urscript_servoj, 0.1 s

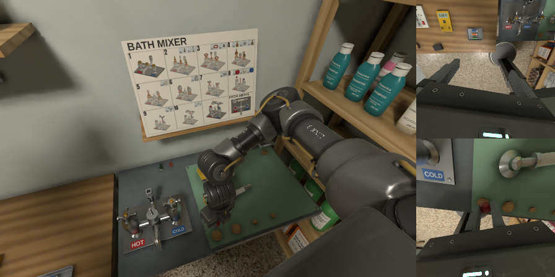R joints 78 27 -119 117 -63 -25 -15, 373 -200 73, 0 0 -100, 20 -98 0, 22. L joints 152 36 -122 122 -72 45 146, 400 271 531, 0 0 -100, -39 -92 0, 110. Torso joints 924. Base. Head -27 43. Camera 124 -37 761, 65 -33 -69, -46 -89 0
servoj([1.3671, 0.4779, -2.0776, 2.0499, -1.1019, -0.4325, -0.2611]) # right
rq_move(203) # right
servoj([2.6615, 0.6351, -2.1326, 2.1366, -1.2597, 0.7895, 2.5475]) # left
rq_move(0) # left
set_torso([0.924])
set_base([0.000, 0.000, 0.0000])
set_head([-0.4757, 0.7575])

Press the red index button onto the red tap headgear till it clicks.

servoj([1.3998, 0.3451, -2.0278, 2.0264, -1.1685, -0.3682, -0.1332]) # right
rq_move(225) # right
servoj([2.6614, 0.6367, -2.1335, 2.1361, -1.2599, 0.7893, 2.5455]) # left
set_base([0.000, 0.000, 0.0004])
set_head([-0.4736, 0.7579])
